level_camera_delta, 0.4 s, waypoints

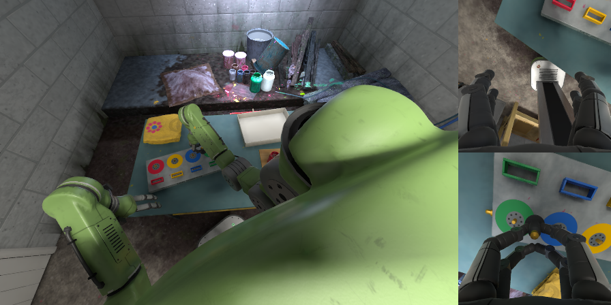R -155 718 439, 1 100 0, -82 1 -57, 11, tips 18 -13 145, 18 14 145, -18 5 142, -18 -5 142. L -331 590 76, 0 100 0, 80 0 60, 126, tips 18 74 147, 18 -74 147, -18 -74 147, -18 74 147. Base. Head -37 60. Camera 804, 0 87 49, 100 0 0

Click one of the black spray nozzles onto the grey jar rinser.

R439508492500500501489t500517491i500475487m500484491r500516491 L500500500500500500500 B500500500
